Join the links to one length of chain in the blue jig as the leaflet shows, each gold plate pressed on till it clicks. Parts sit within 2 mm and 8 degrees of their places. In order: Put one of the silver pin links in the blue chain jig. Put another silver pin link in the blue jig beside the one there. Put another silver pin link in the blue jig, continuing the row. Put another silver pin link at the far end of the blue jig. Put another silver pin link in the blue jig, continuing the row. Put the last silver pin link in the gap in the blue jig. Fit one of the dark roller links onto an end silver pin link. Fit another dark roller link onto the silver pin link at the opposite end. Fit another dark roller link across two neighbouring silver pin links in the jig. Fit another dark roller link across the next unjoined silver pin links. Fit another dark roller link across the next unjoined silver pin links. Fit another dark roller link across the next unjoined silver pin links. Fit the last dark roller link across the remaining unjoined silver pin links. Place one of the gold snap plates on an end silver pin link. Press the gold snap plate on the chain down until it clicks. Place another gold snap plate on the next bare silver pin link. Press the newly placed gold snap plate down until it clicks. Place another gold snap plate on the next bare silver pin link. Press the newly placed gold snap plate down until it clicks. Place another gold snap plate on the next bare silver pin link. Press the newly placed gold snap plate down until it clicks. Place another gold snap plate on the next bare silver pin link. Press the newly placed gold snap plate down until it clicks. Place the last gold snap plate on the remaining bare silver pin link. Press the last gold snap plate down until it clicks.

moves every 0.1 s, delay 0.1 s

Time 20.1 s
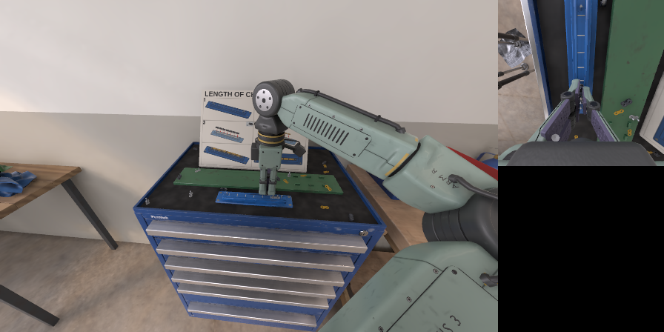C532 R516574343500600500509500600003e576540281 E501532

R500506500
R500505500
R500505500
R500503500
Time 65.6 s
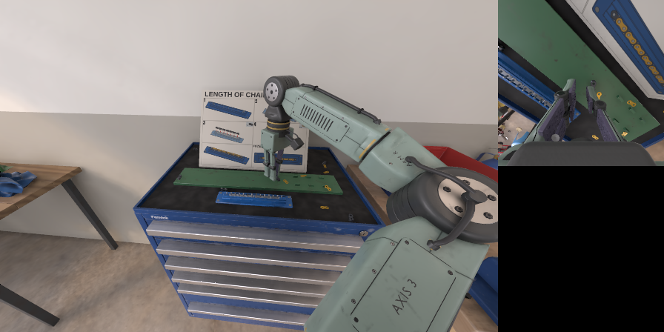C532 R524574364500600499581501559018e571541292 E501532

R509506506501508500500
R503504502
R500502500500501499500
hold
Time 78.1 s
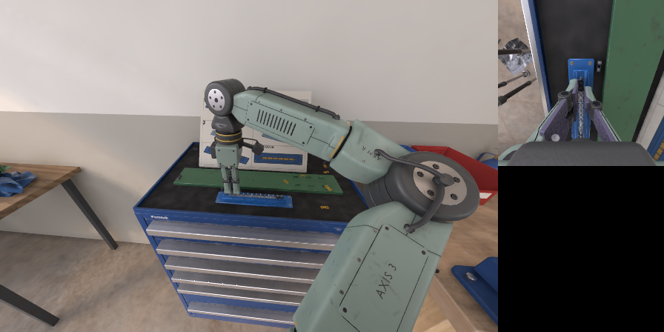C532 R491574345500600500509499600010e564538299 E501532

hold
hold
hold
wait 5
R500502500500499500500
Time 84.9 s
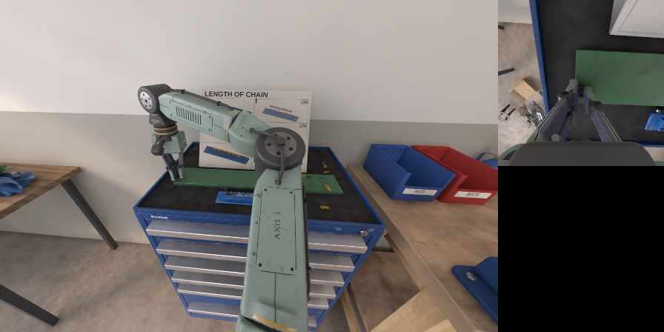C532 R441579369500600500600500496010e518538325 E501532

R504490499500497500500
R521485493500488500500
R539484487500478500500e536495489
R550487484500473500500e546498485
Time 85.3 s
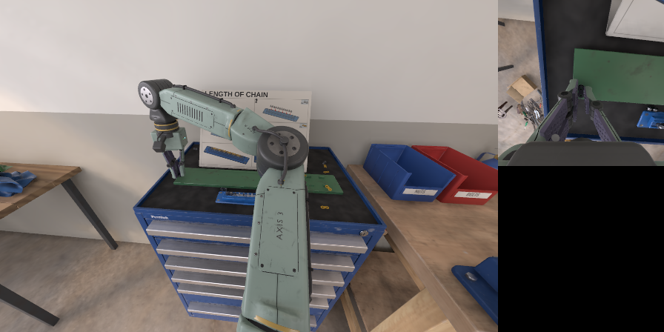C532 R445575367500600500600500503010e521537323 E501532

R552492483499471499500e546504485
R553495482499470499500e547509484
R553497482499470499500e545512483
R554498482499470499500e543515481
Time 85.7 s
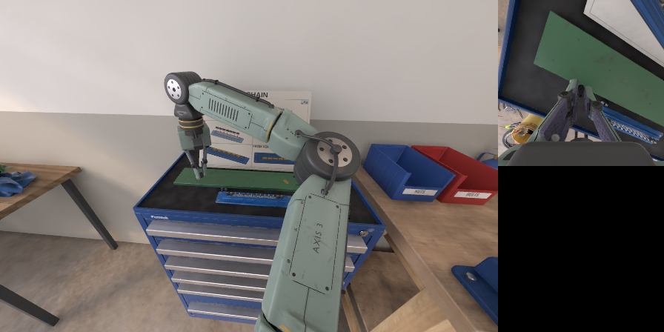C532 R467571360500600501590500544010e541539317 E501532

R553499483499470499500e541518480
R553500483499470500500e541511473
R554501482499469499500e540504466
R554502482499470499500e537500461
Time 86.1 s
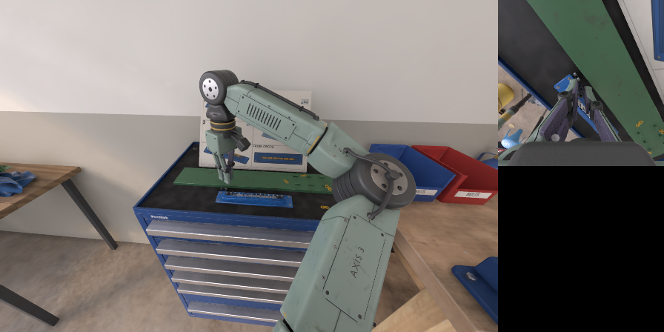C532 R489570353499600501563500578010e559544307 E501532

R552503482499471500500e533501460
R547504484500473500500e528502462
R538506487500478499500e521502468
R526506491499485499500e513500477
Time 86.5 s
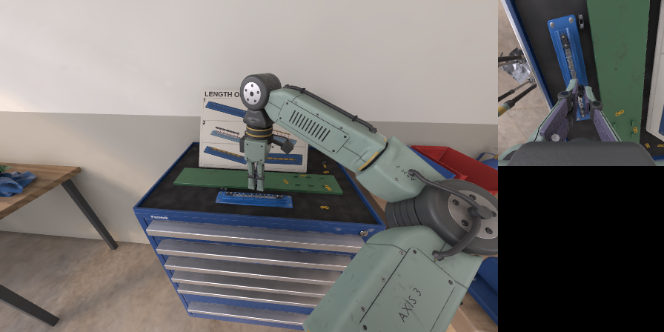C532 R511572346499600501525500597010e574545290 E501532

R516506495499491500500e508499485
R508504498500495500500e504499492
R503503499
hold
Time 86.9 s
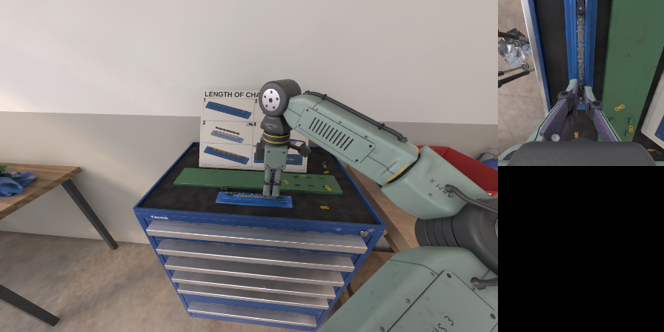C532 R519574343500600500509500600010e579546283 E501532

hold
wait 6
R500502500500502499500
R500504500501504499500
R500506500
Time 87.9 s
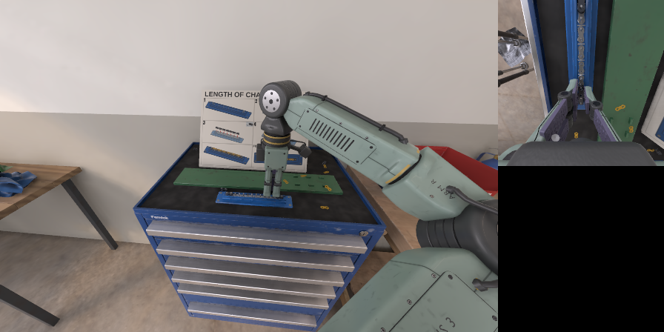C532 R519575343500600500510500600010e579546283 E501532

R500507500
R500507500
R500505500
hold
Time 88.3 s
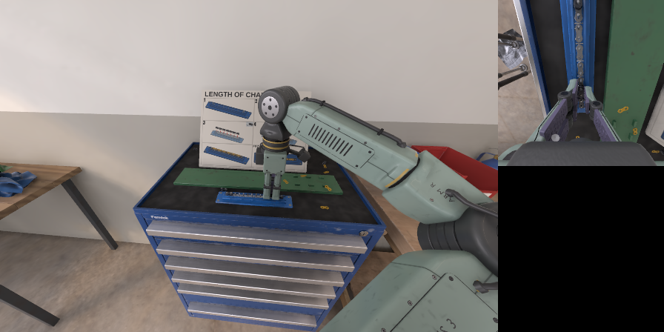C532 R519578343501600501512499599010e579547282 E501532

hold
hold
R500501500500500500540
R500501500500500500540
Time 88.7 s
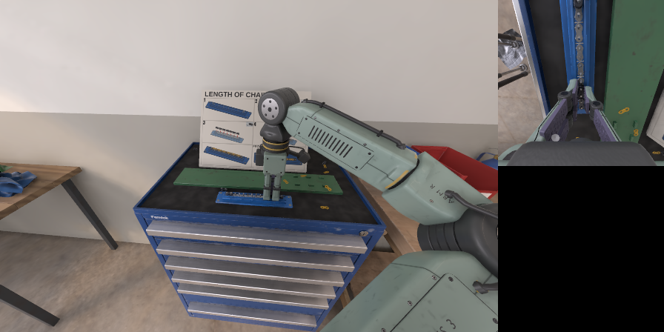C532 R519578343501600501512499599010e579547282 E501532

R500500500500500500540
R500501500500500500540
R500501499500500500540
R500500500500500500540
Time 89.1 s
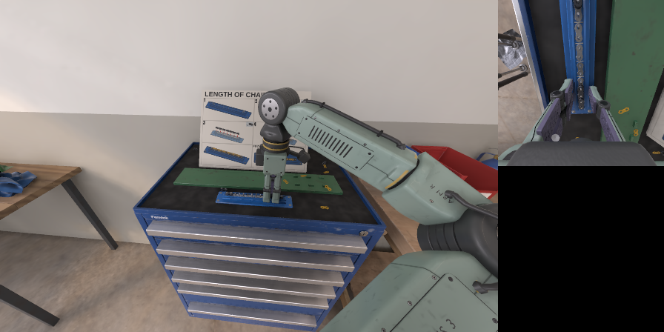C532 R519578343501600501512499599032e580547282 E501532

R500500500500500500535
hold
hold
hold
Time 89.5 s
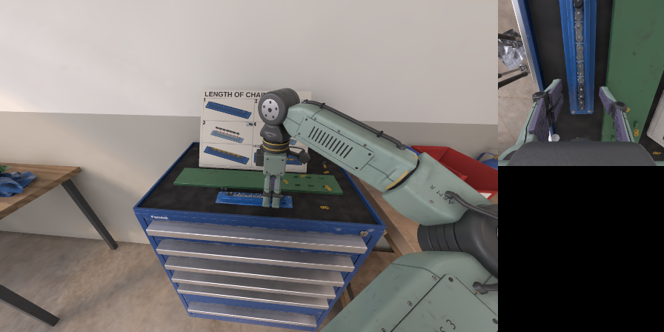C532 R519578343501600501512499599069e580547282 E501532

R500499500
R500496500
R499491500499501500500
R492487502499508500500
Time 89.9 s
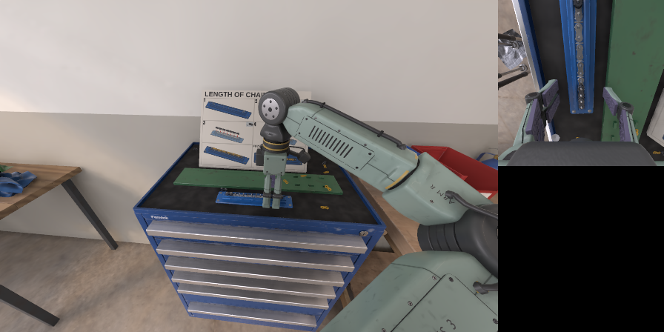C532 R519578343501600501512499599076e580547282 E501532

R485485505499516500500e486479507
R477488507499524500500e482474508
R473494508498528501500e481476510
R470497509498531501500e482486516
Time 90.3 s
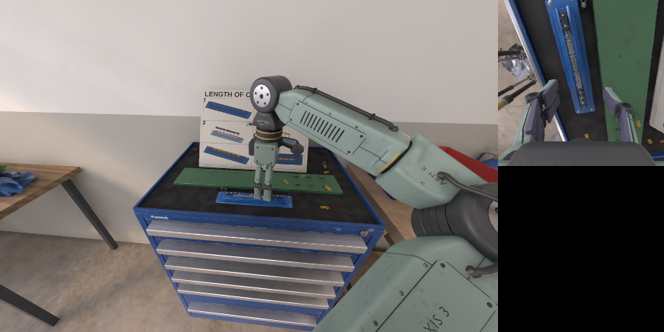C532 R513572345501600499533500594076e574539285 E501532

R470498509499531501500e484495520
R469499509499532502500e485501522
R470500509499532502500e486504522
R471502509499531502500e487508523
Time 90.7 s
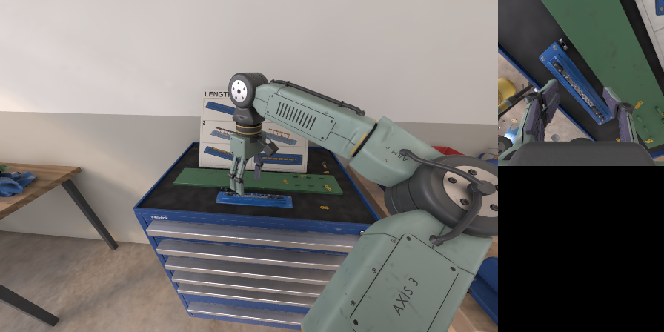C532 R500571348498600497572503569076e567536293 E501532

R470503509499531502500e486505520
R470504509500531503500e486506519
R471505509500531502500e487504516
R474507508500528502500e489508516
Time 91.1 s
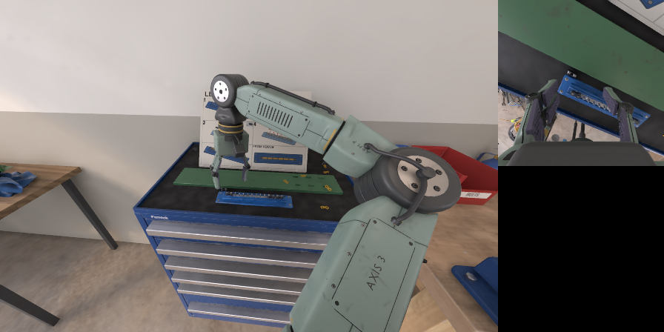C532 R487572352494600498595507530076e560538302 E501532

R477508507500524502500e491508514
R485509505501516502500
R491508502501510501500
R496506501
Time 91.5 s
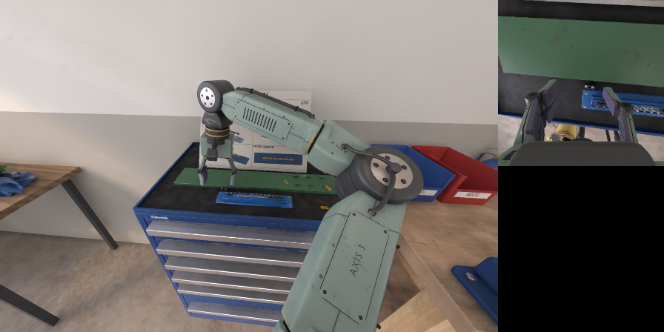C532 R478576355491600500599509495076e556540307 E501532

R499503501500501500500
R500501500
hold
hold
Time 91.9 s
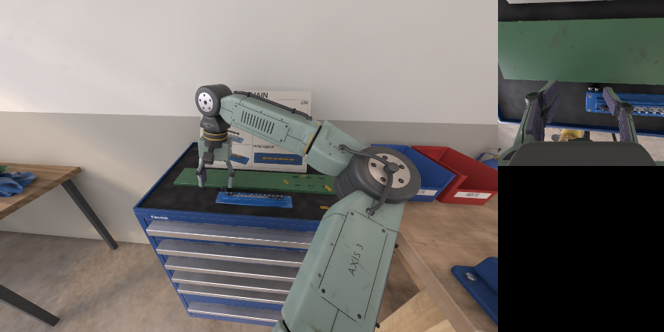C532 R477577355491600501599509491077e556541308 E501532

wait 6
R499501500
R499502500
R499506500
R500510500
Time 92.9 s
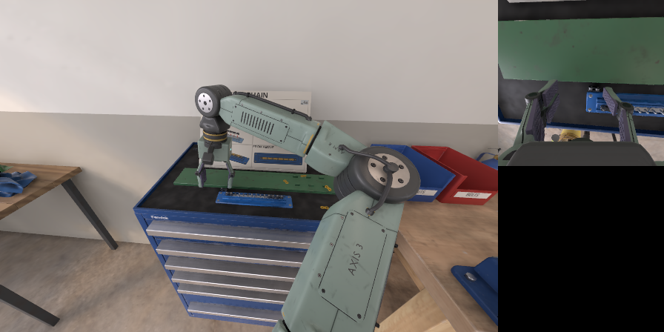C532 R477578355491600501599509491076e556541308 E501532

R500509500
R500505500
R499501500
R497500501
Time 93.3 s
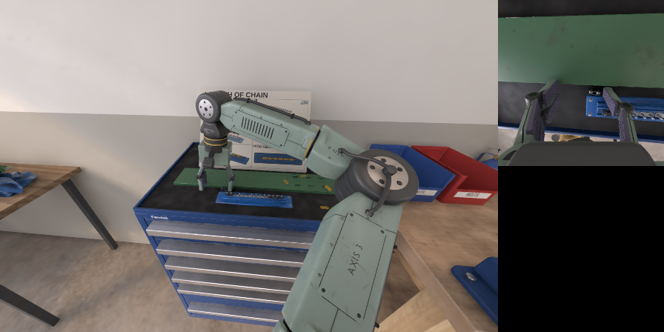C532 R477581355491600501599509491077e557542308 E501532

R494500501
R491500501
R490500501
R489500501
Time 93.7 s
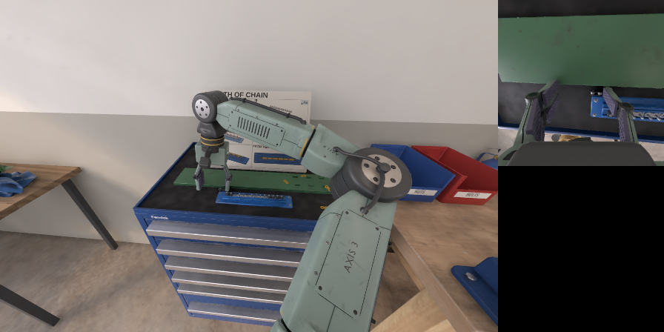C532 R474581356491600501599509491076e555542310 E501532

R490500499500496500500
R490500498500492500500e494499504
R491500496500488500500
R491500494500485500500
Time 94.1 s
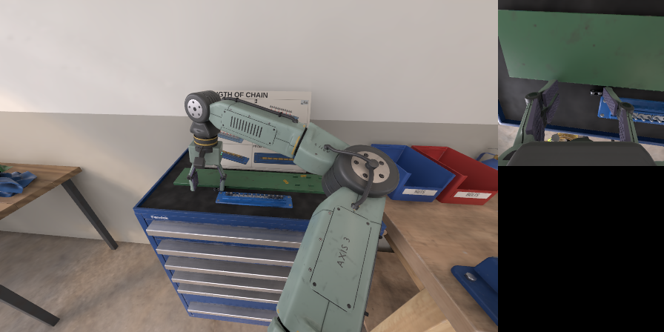C532 R469581355491600500600509499076e552542312 E501532

R492500494500483500500
R492500494500482500500
R492500493500481500500
R492500493500481500500e494505506
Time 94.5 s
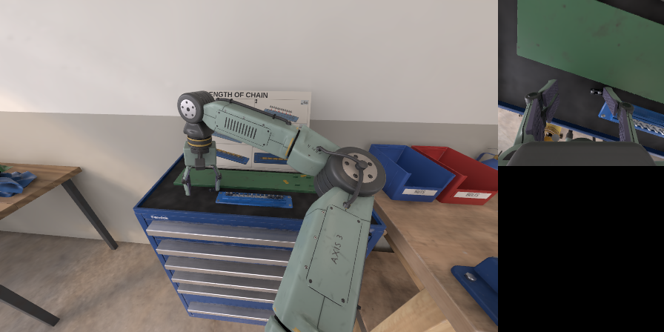C532 R466581353491600498597509525076e550544315 E501532

R492500493500481500500e494504505
R494500493500483500500e495504505
R496500495500488500500e496503504
R497500497500493500500e498502502
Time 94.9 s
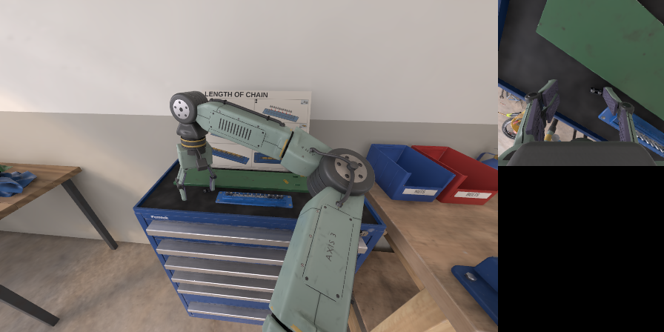C532 R463581350492600496587509549076e547546317 E501532

hold
hold
hold
R501496500499500500460
R501492500500499500460
